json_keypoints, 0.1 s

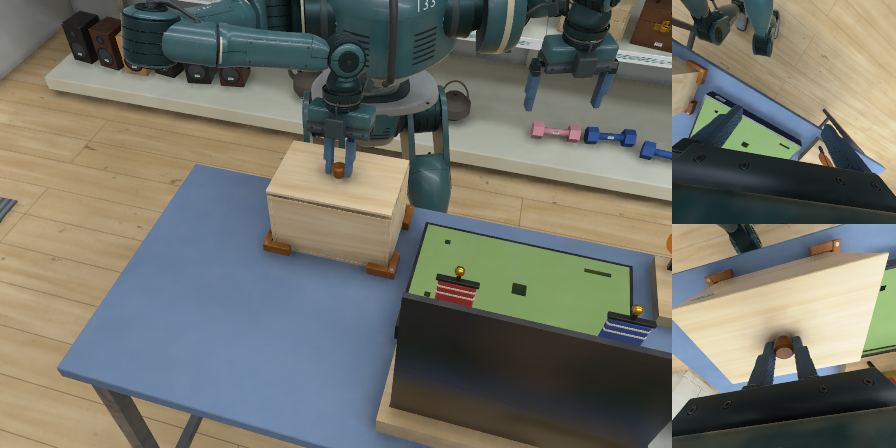R 326 -110 930, 22 -7 -97, 34 94 1, 25. L 280 291 1022, 0 0 -100, 0 100 0, 110. Base. Camera 1142 -146 1666, -68 2 -74, 5 100 -2
{"right": {"points": [299.1, -101.9, 1047.0, 318.4, -131.0, 930.0, 333.6, -88.7, 930.7]}, "left": {"points": [280.4, 290.5, 1141.9, 280.4, 355.5, 1021.9, 280.4, 225.5, 1021.9]}, "base": [0.0, 0.0, 0.000]}

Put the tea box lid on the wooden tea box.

{"right": {"points": [302.6, -100.2, 1044.5, 323.9, -118.3, 927.4, 330.7, -99.5, 927.4]}, "left": {"points": [280.3, 290.5, 1141.9, 280.3, 355.5, 1021.9, 280.3, 225.5, 1021.9]}, "base": [-0.2, -0.1, 0.000]}
